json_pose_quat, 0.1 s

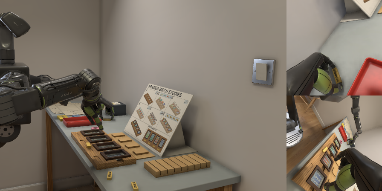R 318 -324 165, 42 4 -91, -9 100 0, 47, tips 15 4 125, 15 90 126, 6 43 74, -10 41 66, -21 39 60. L 585 326 15, 1 -2 -100, -89 47 -2, 29, tips 15 -16 124, 15 -76 125, 6 -44 70, -10 -40 62, -21 -39 55. Base. Camera -1 -1382 461, 43 89 -16, 90 -44 3
{"right": {"position": [0.318, -0.324, 0.165], "rotation": [0.216, -0.043, 0.975, 0.011], "gripper": 0.047, "thumb": [0.015, 0.004, 0.125], "index": [0.015, 0.090, 0.126], "middle": [0.006, 0.043, 0.074], "ring": [-0.010, 0.041, 0.066], "little": [-0.021, 0.039, 0.060]}, "left": {"position": [0.585, 0.326, 0.015], "rotation": [0.001, -0.517, 0.856, -0.009], "gripper": 0.029, "thumb": [0.015, -0.016, 0.124], "index": [0.015, -0.076, 0.125], "middle": [0.006, -0.044, 0.070], "ring": [-0.010, -0.040, 0.062], "little": [-0.021, -0.039, 0.055]}, "base": [0.000, 0.000, 0.000]}

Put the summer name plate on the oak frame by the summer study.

{"right": {"position": [0.318, -0.325, 0.165], "index": [0.015, 0.089, 0.126], "ring": [-0.010, 0.041, 0.065]}, "left": {"position": [0.585, 0.326, 0.016], "gripper": 0.014, "thumb": [0.016, -0.024, 0.123], "index": [0.016, -0.067, 0.124], "middle": [0.006, -0.044, 0.067], "ring": [-0.010, -0.040, 0.059], "little": [-0.021, -0.040, 0.054]}}
